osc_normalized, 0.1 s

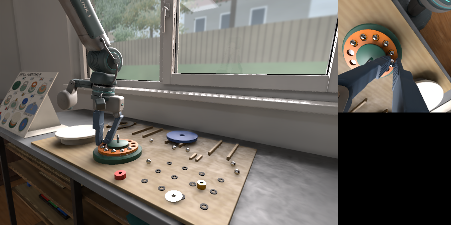R 455 -46 51, -3 9 -100, -26 96 9, 11. Camera 14 -411 251, 94 30 -19, 31 -95 3

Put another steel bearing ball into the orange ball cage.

[0.006, 0.002, -0.006, 0.000, 0.000, 0.000, 0.81]
